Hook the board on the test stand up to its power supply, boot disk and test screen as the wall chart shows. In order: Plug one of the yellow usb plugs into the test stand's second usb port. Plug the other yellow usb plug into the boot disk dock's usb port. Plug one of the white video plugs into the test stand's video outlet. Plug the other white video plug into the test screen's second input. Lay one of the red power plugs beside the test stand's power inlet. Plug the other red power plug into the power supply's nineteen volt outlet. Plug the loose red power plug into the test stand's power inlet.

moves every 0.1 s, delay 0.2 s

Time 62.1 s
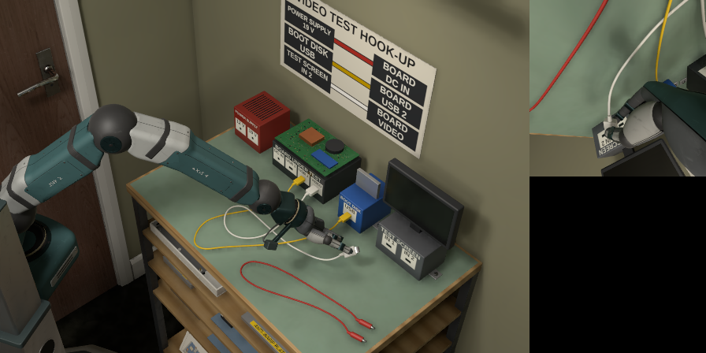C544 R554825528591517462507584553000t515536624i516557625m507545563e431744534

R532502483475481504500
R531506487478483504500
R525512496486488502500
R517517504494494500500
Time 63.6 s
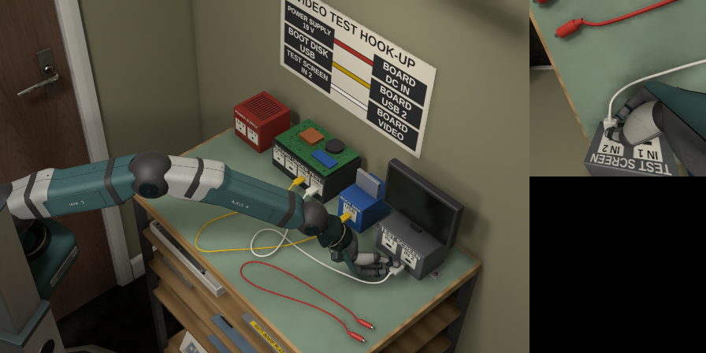C544 R575834525599511491490599511000t515536624i516557625m507545563e444768531

R505502504
R506501504
R504500503500499499500
R503500503
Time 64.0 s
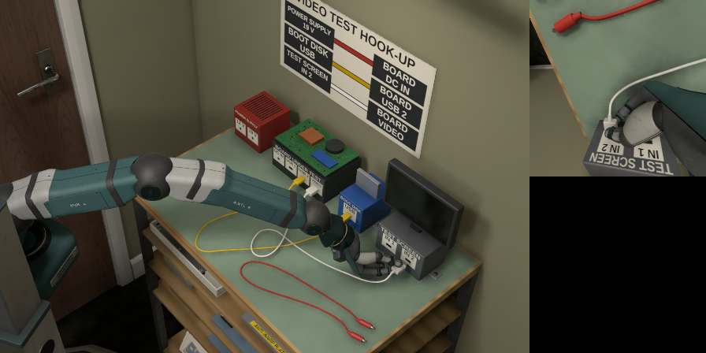C544 R577835526599511491490599512000t515536624i516557625m507545563e445771532

R502500502
R501500502
R501500501
R502500501
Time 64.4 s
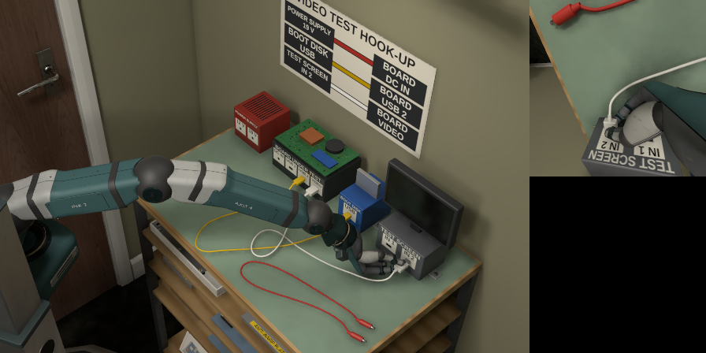C544 R578835527599511491490599511000t515536624i516557625m507545563e445773532

R502499502
R502499502
R503498502
R503498502
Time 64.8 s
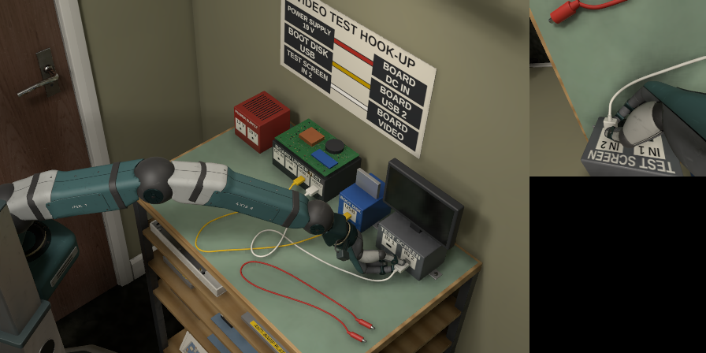C544 R578835527599511491490599512000t516537624i516557625m507545563e445774532

R504498503
hold
hold
hold
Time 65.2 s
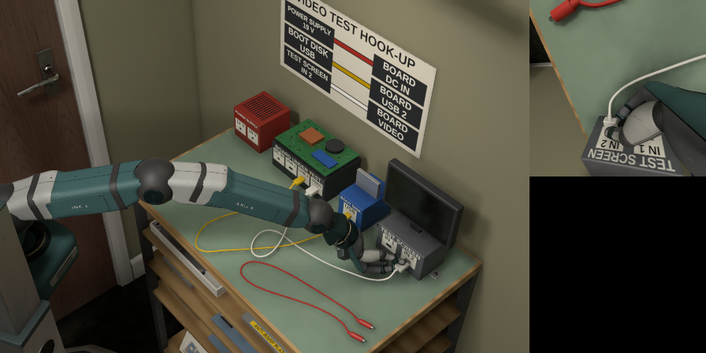C544 R579835528599511492490599512000t516537624i516557625m507545563e446774532

R503498502t500514495i502485494
R504498502t501522491i504478490m500500501
R505497503t501523490i504477489
R505497504500499500500
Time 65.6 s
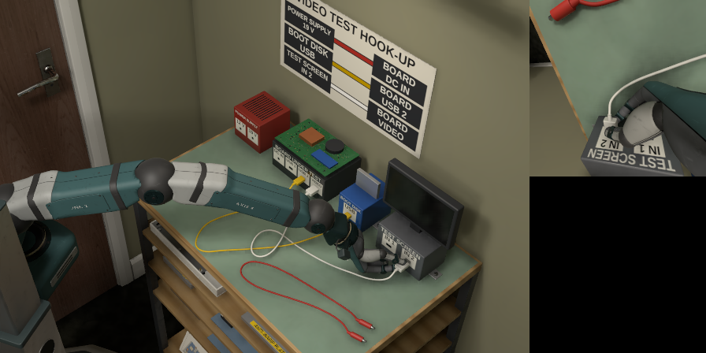C544 R579835528599511492490599512000t516537624i516557625m507545563e446775532

R505497504i503477489m500500499
R505498504
R506499505
R506499505
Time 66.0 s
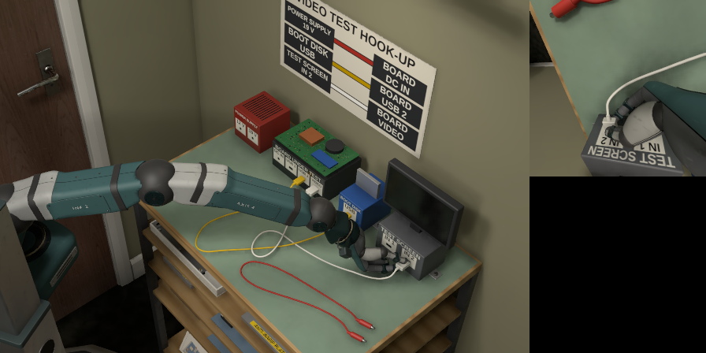C544 R579834528599512492489599512000t516538623i518557625m507545563e446776533

R507499504
R508499504
hold
R506498503
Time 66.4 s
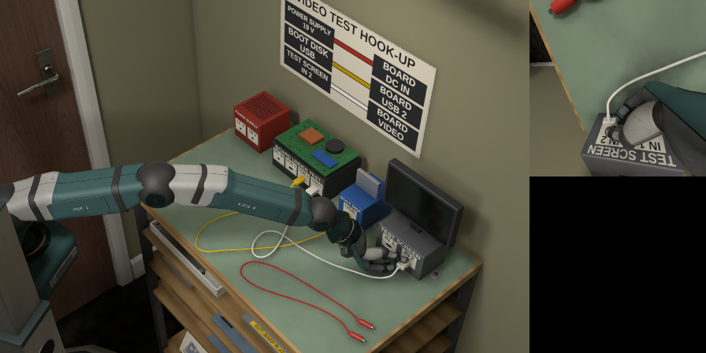C544 R580834529599512492489599512000t516538623i518557625m507545562e446778533

R506498503
R505497503
hold
R505498504
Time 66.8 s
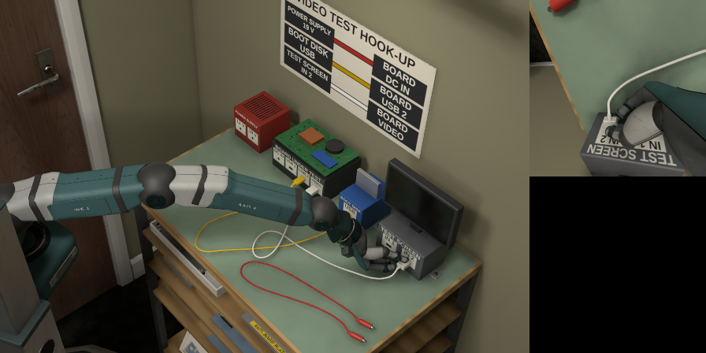C544 R580834529599512492489599512000t516539623i518558625m507545562e446778533

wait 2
R504499502
R502499502
R501499501
R500499500
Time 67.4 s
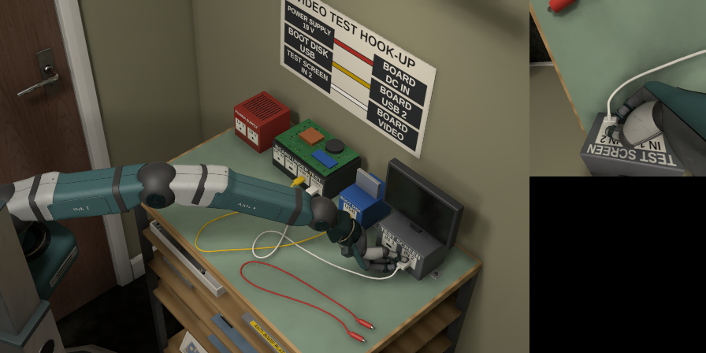C544 R580834529599511492490599512000t516538623i518558625m507545562e446777533

R499499500
R499499499
hold
hold
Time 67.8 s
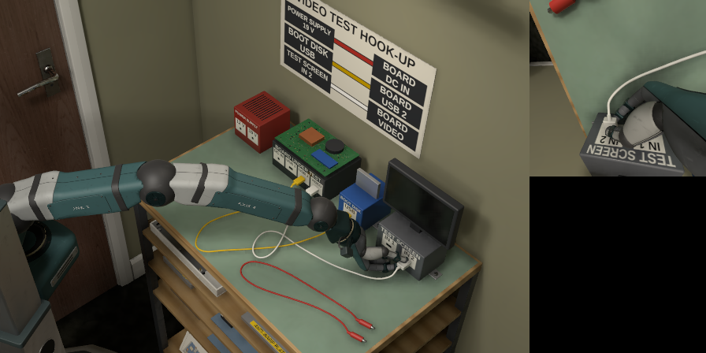C544 R580834529599511492490599512000t515538623i517558625m507545562e446776533

R500499501t501512496i500487495
Rt501500500i500499500
R501499501t500498500i500502500
Rt500496500i501504500
R500500501t500492500i500506500m500499503
Rt500492501i499507500m500499506
Ri498503500m500500507
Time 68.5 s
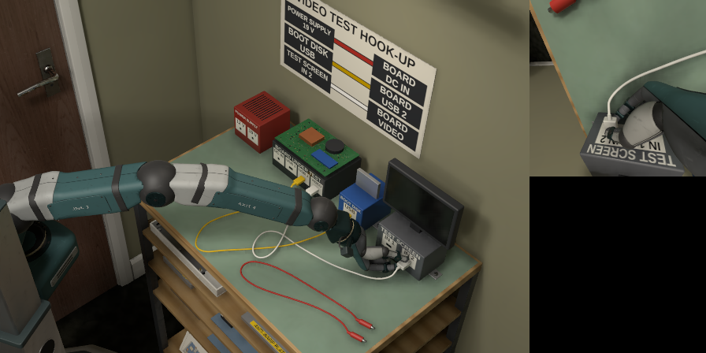C544 R580834529599511492490599511003t515535624i518562625m507545562e446776533

R498500500m500500506
R487499500m499500505
R474497499501501500500m499499504
R467489498507506500500m500500502
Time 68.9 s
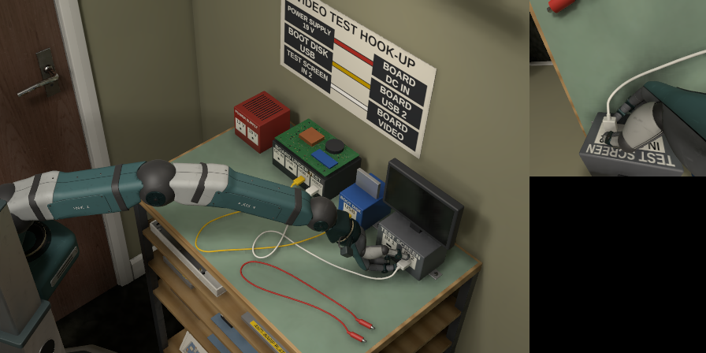C544 R578834529599511492490599511012t515528624i516566625m507544571e445772533

R468482498514513500500m500500502
R472473497521519500500
R475466494525524501500
R474464487526525501500
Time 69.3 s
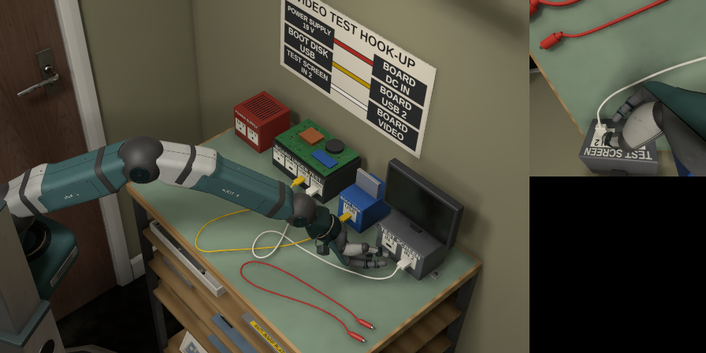C544 R564826527596513477495595532012t515528625i516566625m506544574e436753533

R471466478524525501500
R466470468519523502500
R462474459515520502500
R457478456512519502500
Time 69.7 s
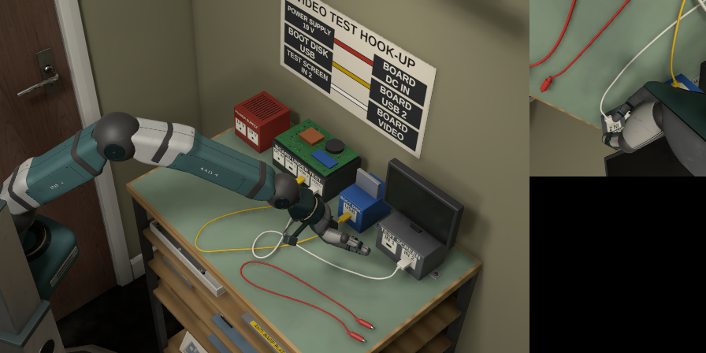C544 R553814519585526453509580560012t515528625i516566625m506544574e425738530

R453482456511518502500
R450484459510518502500
R448486461510518502500
R445488463510518501500
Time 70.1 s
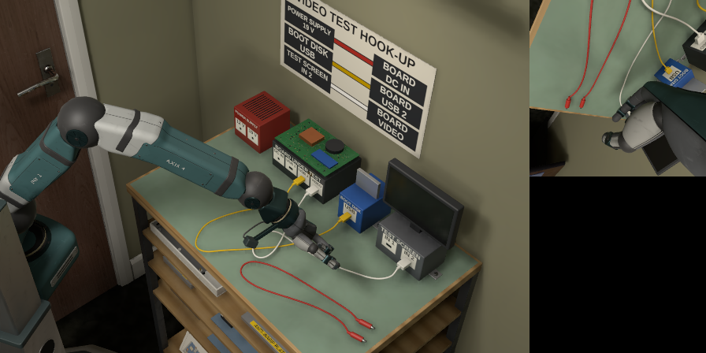C544 R533805501569537437525569568012t515528625i516566625m506544574e410726525

R443489466509518501500
R441491470510518501500
R439494474510519501500
R439497478510519500500
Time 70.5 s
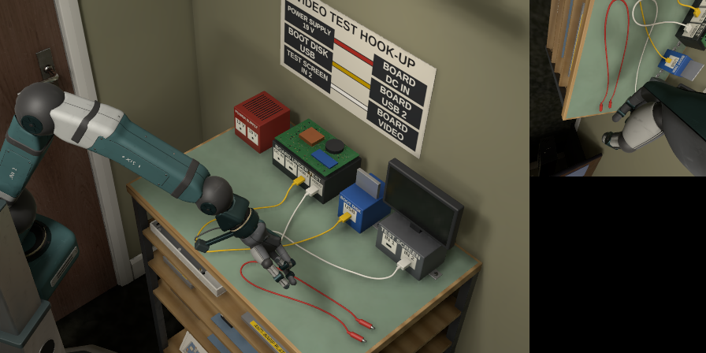C544 R504800485548549427545558568012t515528625i516566625m506544574e393717524

R442498481509518500500
R453499486507514500500
R467501491505510501500
R483501494
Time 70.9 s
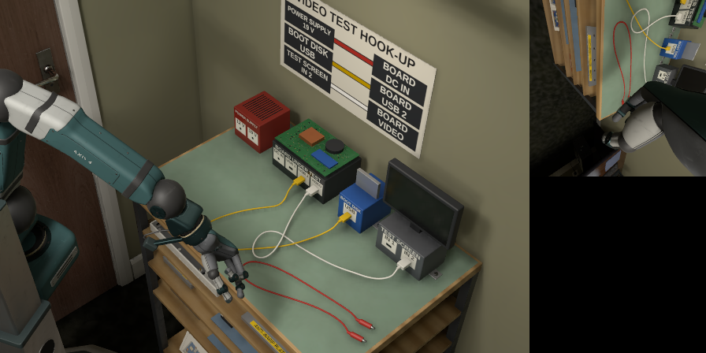C544 R482800478531558424560549562012t515528625i516566625m506544574e376712527

R495500496
R499500497500501500500
hold
hold
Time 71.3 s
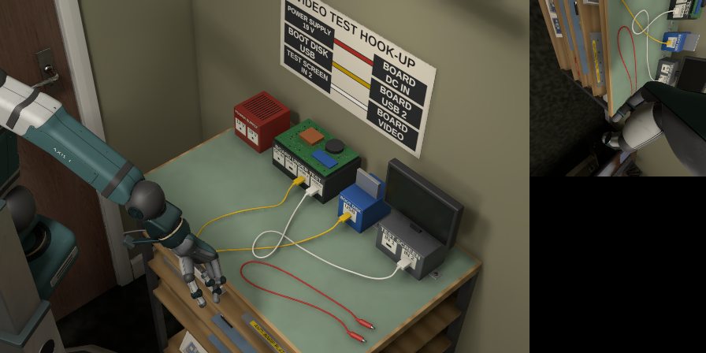C544 R475800477526560424564548560012t515528625i516566625m506544574e373712528

hold
B500500505
B500500513
B500500523
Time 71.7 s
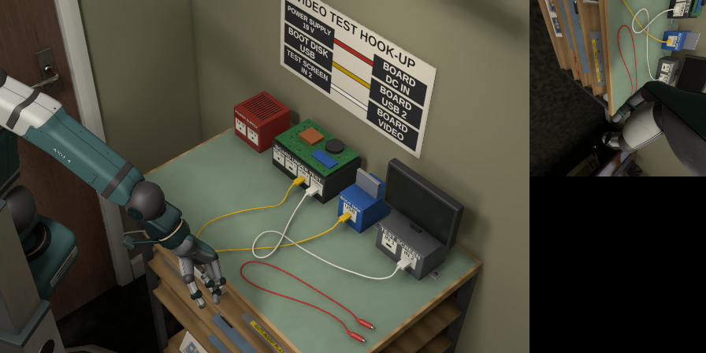C544 R475800477526560425564548560012t515528625i516566625m506544574e373712528

B500500531
R501500501 B500500540
B500500548
B500500555
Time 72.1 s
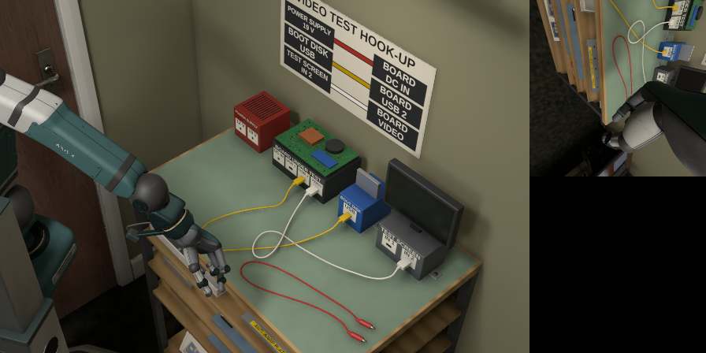C544 R479800488533560427558548566012t515528625i516566625m506544574e372712529

B500500561
B500500567
B500500572
R500500501 B501500575
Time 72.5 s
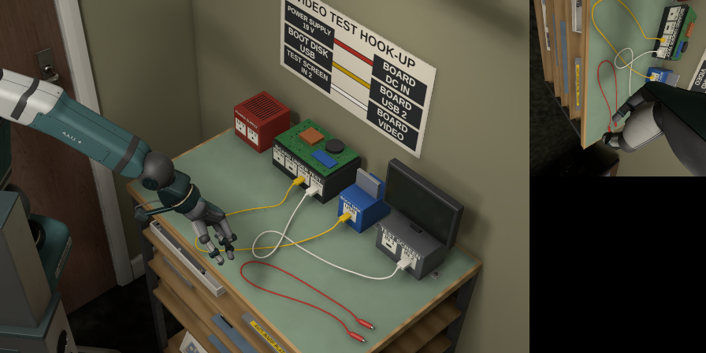C544 R482800510546560434545548575012t515528625i516566625m506544574e370712531

B501500578
B500500580
B500500580
B500500579
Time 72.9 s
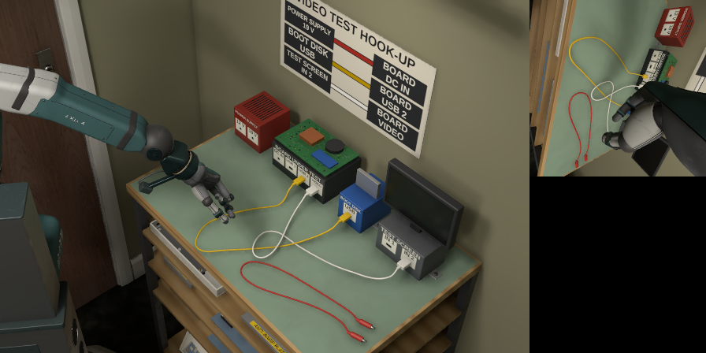C544 R479800544561560449523548585012t515528625i516566625m506544574e367712534

B501500577
B501500575
B500500571
B500500566
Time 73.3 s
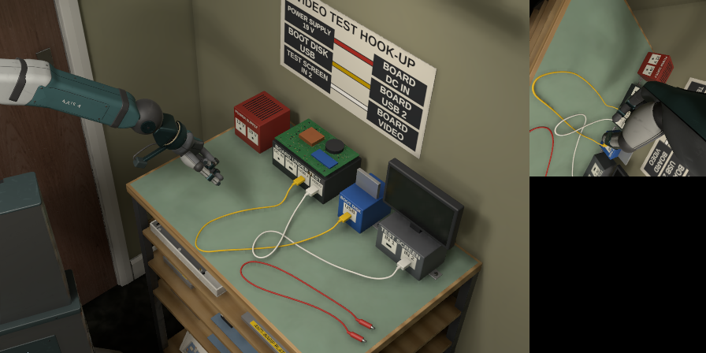C544 R471800569571560463505548588012t515528625i516566625m506544574e362712535

B500500560
B500500554
B500500547
R500500499 B501500539
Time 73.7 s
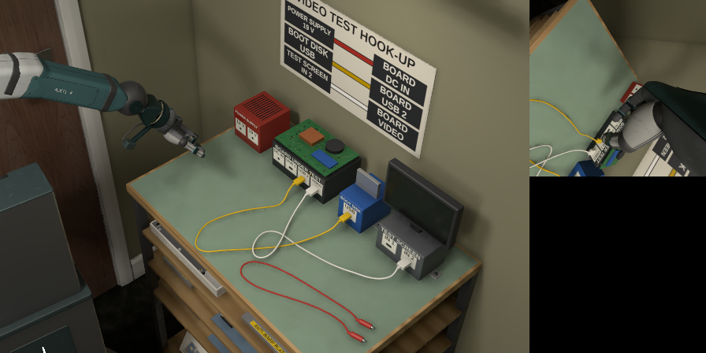C544 R460800589576560477489548587012t515528625i516566625m506544574e359712536

B501500530
B500500521
B500500512
R501500499 B499500504
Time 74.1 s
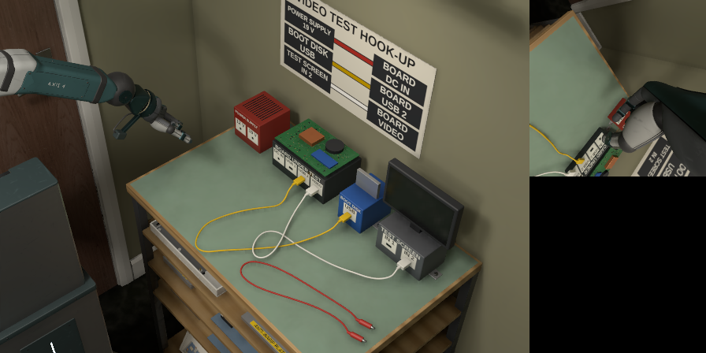C544 R452800598578560484480548586012t515528625i516566625m506544574e357712536

B493500500
B483500499
R501499499 B473500498
B464500497
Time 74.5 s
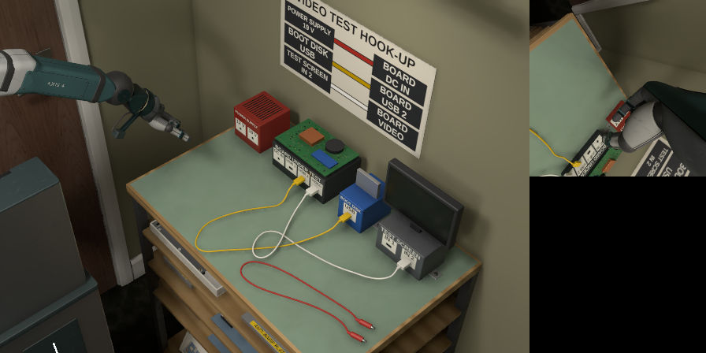C544 R454800597579560485480548585012t515528625i516566625m506544574e359712533

B456500498
B449500498
B443500499
B438500499
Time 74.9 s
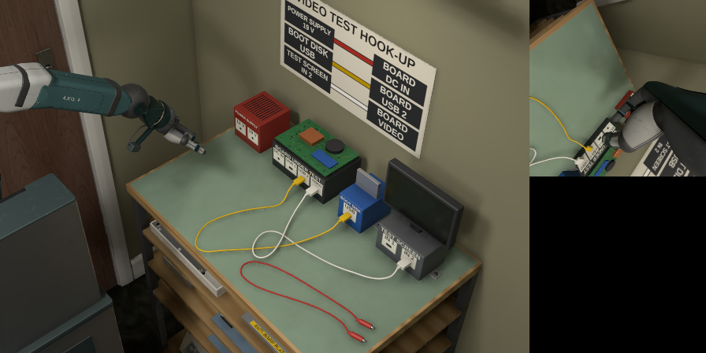C544 R466800582578560485480548585012t515528625i516566625m506544574e372712519

B435500500
B433500500
B433500501
B434500501
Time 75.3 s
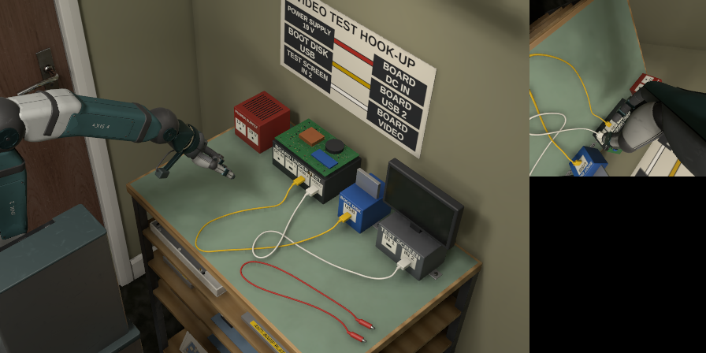C544 R488800558578560485480548585012t515528625i516566625m506544574e390712498

B437500500
B442500500
B448500500
B454500501
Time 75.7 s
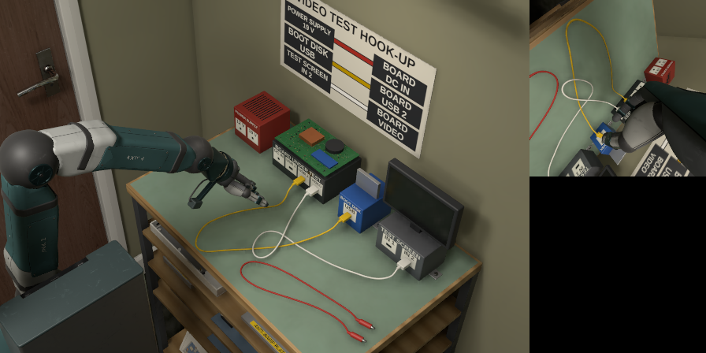C544 R505800538578560485480548585012t515528625i516566625m506544574e409712477

B461500500
B470500500
B481500500
B491500501
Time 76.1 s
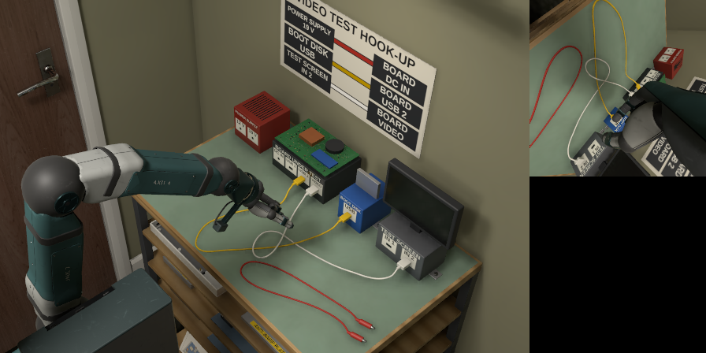C544 R515800527578560485479548585012t515528625i516566625m506544574e420712464

B497500495
B500500482
R501500499 B501500464
B500500450
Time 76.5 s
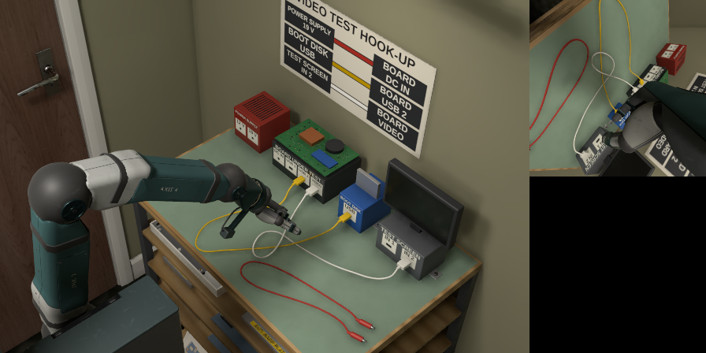C544 R519800523578560483482548586012t515528625i516566625m506544574e422712462

B500500442
B500500442
R500500500 B500500450
B500500464
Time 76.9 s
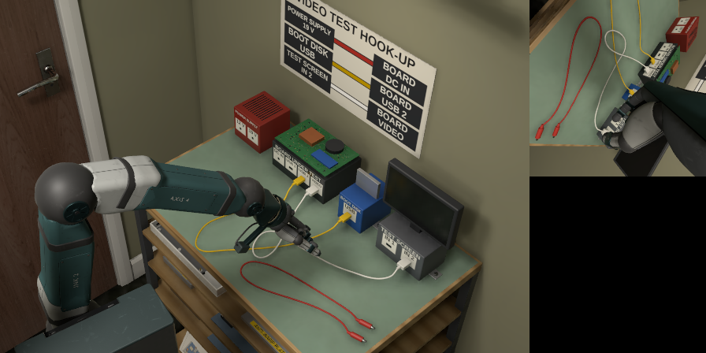C544 R532800504574560469498548588012t515528625i516566625m506544574e425712462

R500500500 B500500481
hold
hold
R500500500
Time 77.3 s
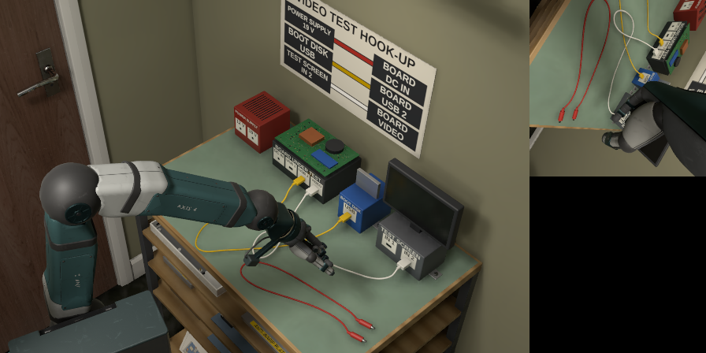C544 R535800498572560465503548588012t515528625i516566625m506544574e427712462

hold
hold
hold
Ri500501500
Rt500494501i499508501
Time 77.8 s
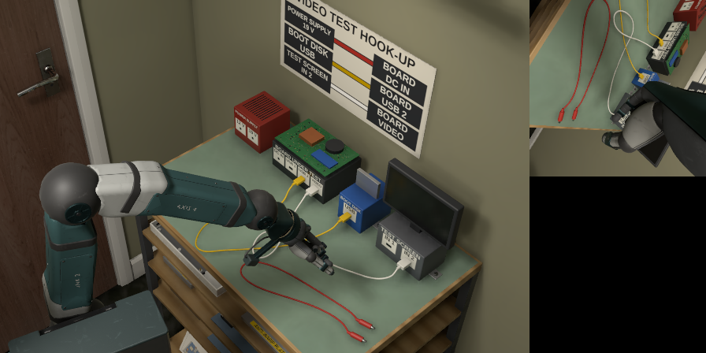C544 R535800498572560465502548588012t515528625i516566625m506544574e427712462

Rt499481502i498522502
Rt499469500i499530500
Rt500467498i500530497
Ri501519496
hold
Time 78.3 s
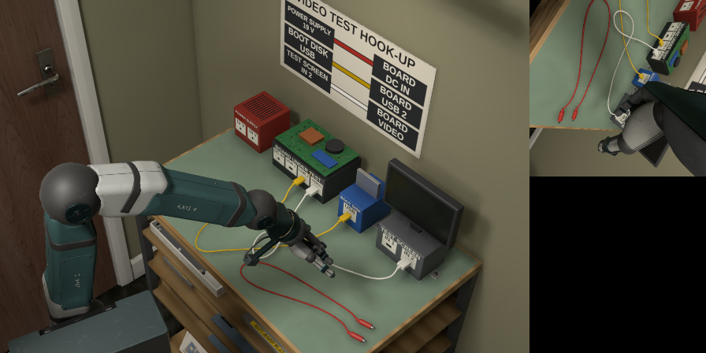C544 R535800498572560465502548588056t514499626i514597626m506544574e427712462

hold
hold
Rt500499500
R501501499501501500500t500508501i500492502
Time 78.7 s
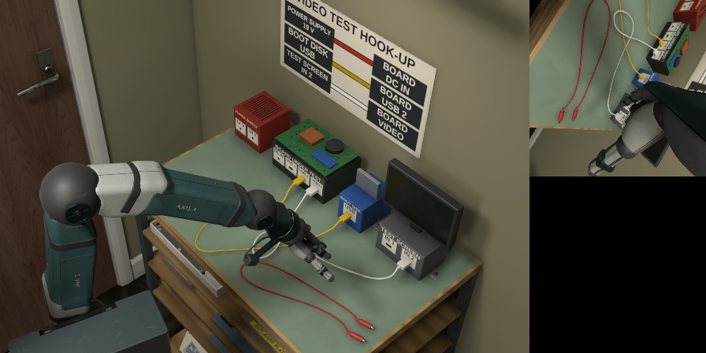C544 R535800498572560465502548588071t515488623i515606623m506544574e427712462

R506507494505507500500t500516500i500482498
R511514488510515501500t500515499
R515519483515521501500t500511494i500487490
R518523479518525500500t501511487i501488485
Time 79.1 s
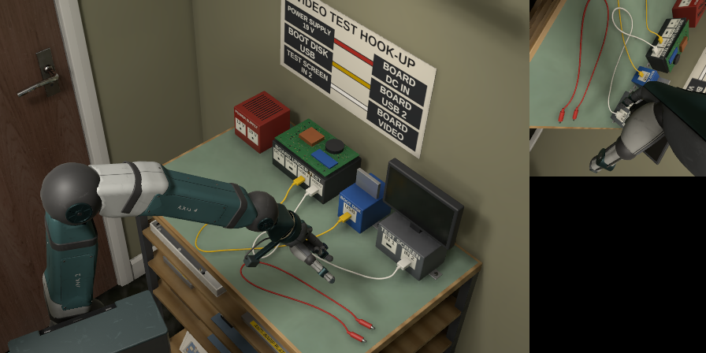C544 R537803496567564462513541590049t515502624i515589623m506544574e429712462

R518524478519526499500t501511485i501489487
R517525477520526499500t501512488i501490493
R516529479519524499500t501512494i501491498
R517534483517520499500i501495500
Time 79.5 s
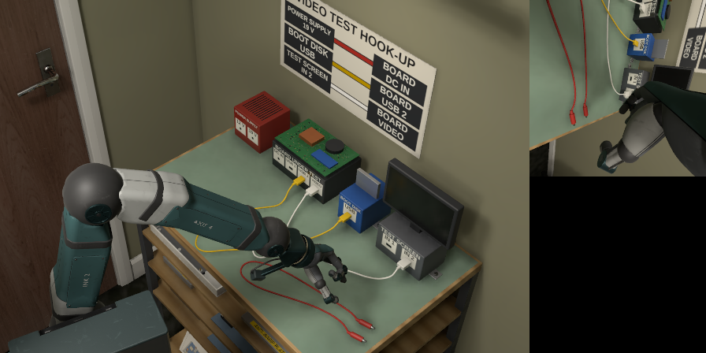C544 R543813488553574458543519588030t516515610i516576608m506544574e439714463

R516536492511513499500t501509500i501495500
R512535501505505499500t500501500i500499500
R509529504t500499499i501495498m500500498
R506522505t500500499i500497500m500499500
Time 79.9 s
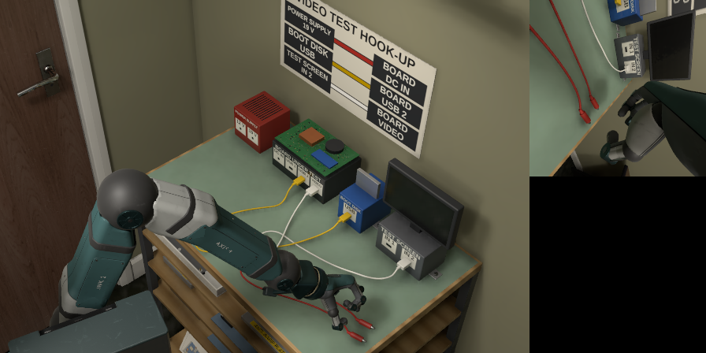C544 R550830483543582463565500576014t517527607i517568608m506544574e453720465

R503512504t500503500m500500501
R501504502i500501501m500500501
Rt500505499i501494498m500500499
R499500500500500500500t500501500i500499500m500501500
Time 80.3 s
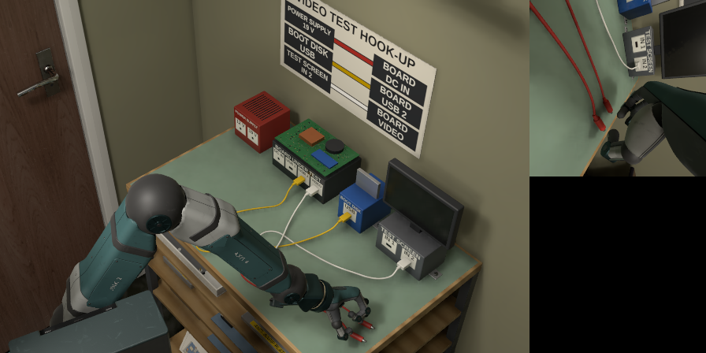C544 R552836484544582463564500576012t517527606i517565608m506543574e459723467

R499501500t500503499i500496499m500500499
R499507498t500499501i499502501m500500501
R499514497
R499515497
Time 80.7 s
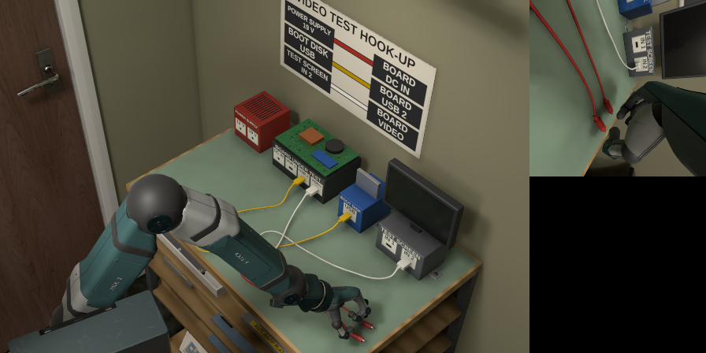C544 R552837484544582463564500576007t517530606i518563607m506543574e459723467

R499512498t500499500i500501500
R499511499500500500500
R500510500
R500506500
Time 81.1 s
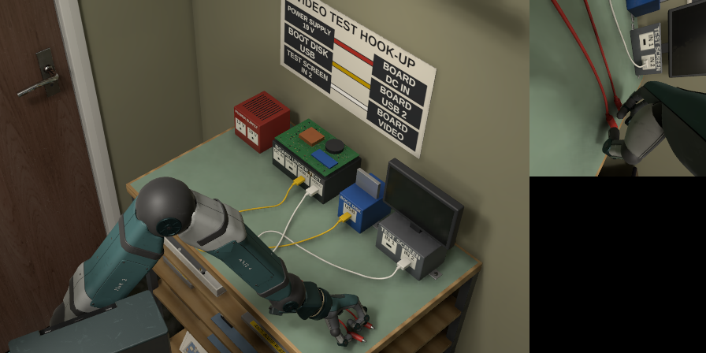C544 R552843483543582463565500576010t517529606i518565608m506543574e463726468

hold
R500501500
hold
Ri500501501
Rt500504500i500496501
Rt500505500
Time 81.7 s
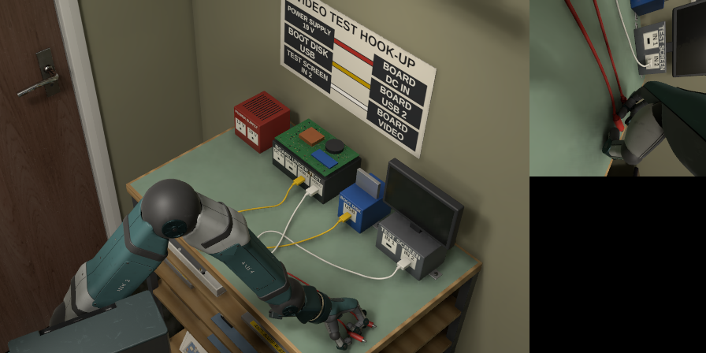C544 R552845483544582463565500576010t517529606i518564607m506543574e464726468

Ri501495500
Ri501495500
Ri501495500
Rt500502500i500495500
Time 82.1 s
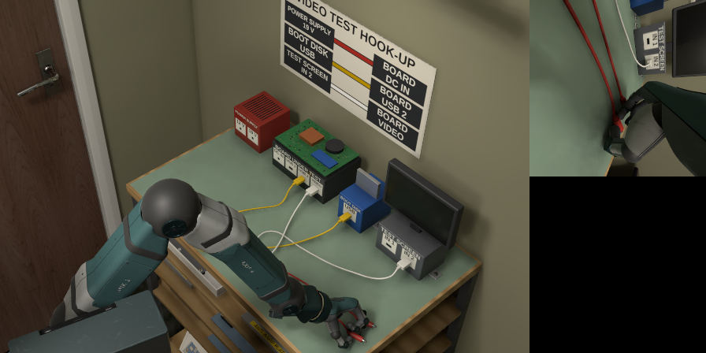C544 R552845483544582463565500576004t517533606i518561608m506543574e464726468

Rt501498500i499500500
Rt501500499i500498499m500500499
Rt501504498i501496498m500500497
Rt501506497i501494497
